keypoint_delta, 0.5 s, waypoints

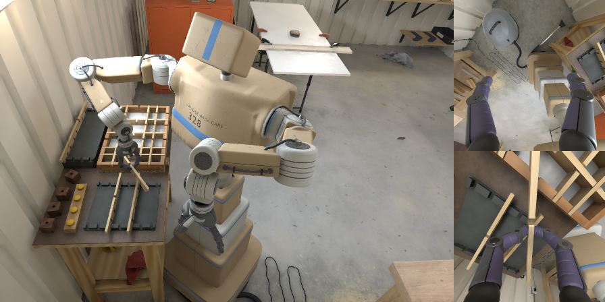R -341 1027 922, 2 100 1, 79 -2 61, 2, tips 0 -7 145, 0 11 146. L -12 802 470, 0 100 0, -81 0 58, 126, tips 0 75 146, 0 -74 147. Base. Camera 1137, 6 69 72, 100 -8 0

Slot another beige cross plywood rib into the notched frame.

R441500628511500501489499507t500529481i500458469 L500500501 B500500500
